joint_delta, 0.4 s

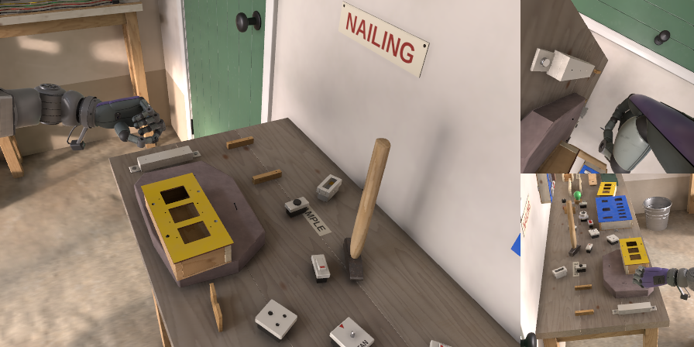R joints -34 72 112 -89 -62 25, 695 184 112, 38 -89 -23, 92 39 3, 0, tips 18 42 102, 20 52 102, 7 34 81, -8 30 73, -18 31 66. Torso joints 677. Base. Camera 543 -547 601, 37 69 -62, 89 -45 3

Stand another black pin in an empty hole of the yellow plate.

R559488462436621491500t501502499i501498498m500500500r500500499l501500501 B500500500
